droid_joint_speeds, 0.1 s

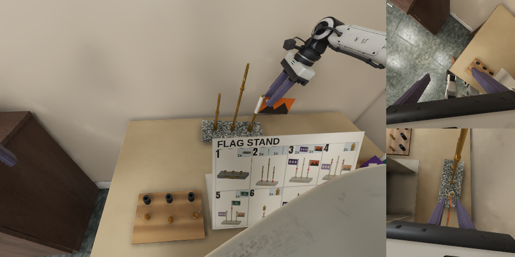R joints 97 76 -102 63 -67 81 -75, 477 -551 206, 18 30 -94, 86 -52 0, 34. L joints 126 50 -102 109 -63 97 -102, 399 222 371, 1 0 -100, 35 -94 1, 128. Torso joints 393. Base. Head -28 46. Camera 141 -38 603, 61 -33 -72, -47 -88 0

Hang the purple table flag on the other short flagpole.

[0.34, 0.03, 0.20, 0.04, -0.20, 0.44, 0.26, 0.74, 0.00, 0.00, 0.00, 0.00, 0.00, 0.00, 0.00, 0.00, 0.000, 0.000, 0.000, 0.00, 0.00, 0.00]
